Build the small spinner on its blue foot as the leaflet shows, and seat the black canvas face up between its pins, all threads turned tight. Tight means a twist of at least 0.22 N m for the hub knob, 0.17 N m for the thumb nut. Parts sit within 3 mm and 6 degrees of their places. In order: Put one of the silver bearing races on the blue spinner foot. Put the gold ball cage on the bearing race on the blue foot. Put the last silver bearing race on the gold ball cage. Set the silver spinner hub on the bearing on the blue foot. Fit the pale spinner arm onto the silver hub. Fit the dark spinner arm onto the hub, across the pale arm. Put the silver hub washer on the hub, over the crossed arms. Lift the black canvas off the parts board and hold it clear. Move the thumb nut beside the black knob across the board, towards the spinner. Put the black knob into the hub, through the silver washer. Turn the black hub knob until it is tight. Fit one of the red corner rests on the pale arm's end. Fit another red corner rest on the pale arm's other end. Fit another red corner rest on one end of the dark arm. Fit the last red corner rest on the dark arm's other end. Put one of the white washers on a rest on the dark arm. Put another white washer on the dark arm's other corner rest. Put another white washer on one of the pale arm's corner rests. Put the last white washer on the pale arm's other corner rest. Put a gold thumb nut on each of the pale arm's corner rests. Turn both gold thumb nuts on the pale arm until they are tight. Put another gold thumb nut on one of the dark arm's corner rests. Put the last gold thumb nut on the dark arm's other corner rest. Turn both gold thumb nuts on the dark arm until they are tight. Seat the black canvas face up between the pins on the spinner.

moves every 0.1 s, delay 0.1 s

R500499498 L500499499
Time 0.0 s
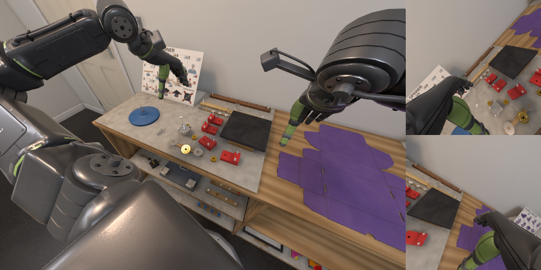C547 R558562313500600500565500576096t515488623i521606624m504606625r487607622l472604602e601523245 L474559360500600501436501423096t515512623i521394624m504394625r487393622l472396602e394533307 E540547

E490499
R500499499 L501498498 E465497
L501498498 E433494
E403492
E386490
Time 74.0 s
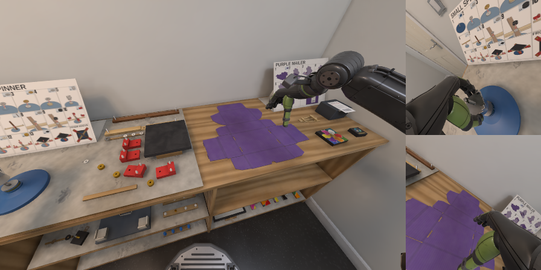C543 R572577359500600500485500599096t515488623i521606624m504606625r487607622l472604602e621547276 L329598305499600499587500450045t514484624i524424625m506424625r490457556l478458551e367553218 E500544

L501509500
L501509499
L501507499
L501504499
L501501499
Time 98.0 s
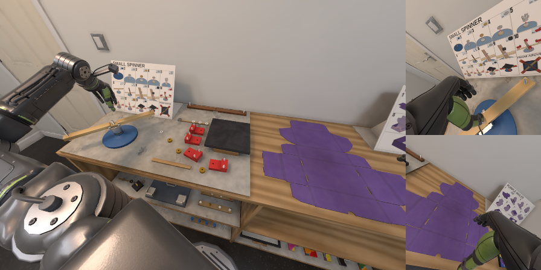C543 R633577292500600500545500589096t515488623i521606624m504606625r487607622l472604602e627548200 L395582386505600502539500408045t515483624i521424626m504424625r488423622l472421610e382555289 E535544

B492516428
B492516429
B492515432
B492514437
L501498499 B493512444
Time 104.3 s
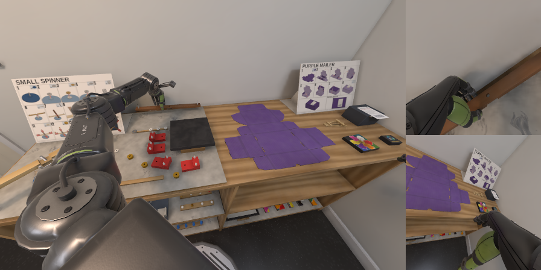C543 R633577292500600500545500589096t515488623i521606624m504606625r487607622l472604602e626548196 L436611431500600500518500402025t516475624i522435626m504435625r487435622l472439609e419559333 E535544

hold
Lt500476493
L500489496
L500475493
L499461489
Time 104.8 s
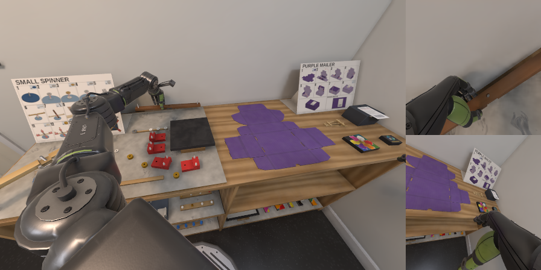C544 R633577292500600500545500589096t515488623i521606624m504606625r487607622l472604602e626548196 L436609431501600500518500402025t516474625i522435626m504435625r487435622l472439609e418559333 E535544

Re500501501 L498451485e488484493
L498447482500499500500
L498445479
L497449476
L497453474
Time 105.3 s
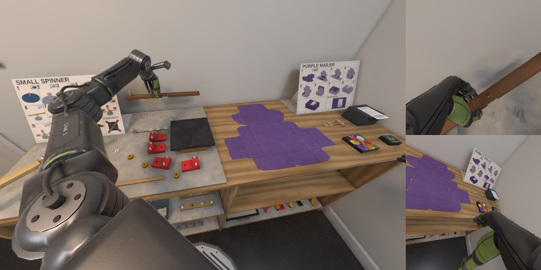C543 R633578292500600500545500589096t515488623i521606624m504606625r487607622l472604602e626548196 L435585423501600501519501402025t516474625i522435626m504435625r487435622l472439609e411552329 E535544

L497466474
L497483476500499500500
L498495483
L499498491499500500500m501505499r501504499
hold
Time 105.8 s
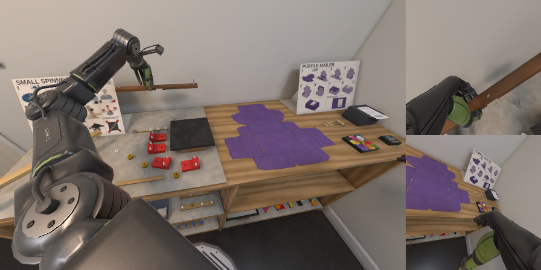C543 R633577292500600500545500589096t515488623i521606624m504606625r487607622l472604602e626548197 L434571411501600501520501402025t516474625i522435626m504435625r487435622l472439609e405550323 E535544

hold
hold
B500500503
B500500510
B500500522
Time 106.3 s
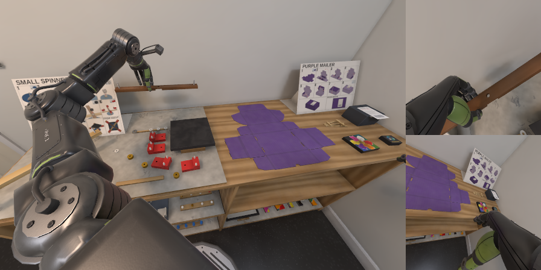C543 R633578292500600500545500589096t515488623i521606624m504606625r487607622l472604602e626548196 L434571411501600500519500402025t516474625i522435626m505435625r488435622l472439609e404550323 E535544

B500500533
B500500543
B501500553
B501500561
B500500568
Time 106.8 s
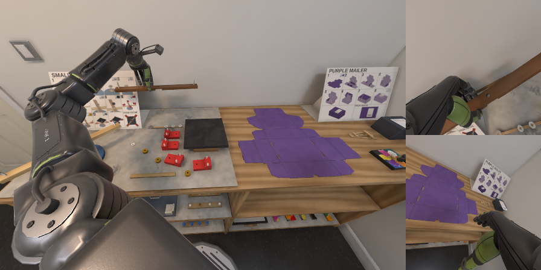C543 R633577292500600500545500589096t515488623i521606624m504606625r487607622l472604602e626548196 L433571411501600500519500402025t516474625i522435626m505435625r488435622l472439609e405550323 E535544

B500499572
B500499576
B501500578
B501500577
B501500575
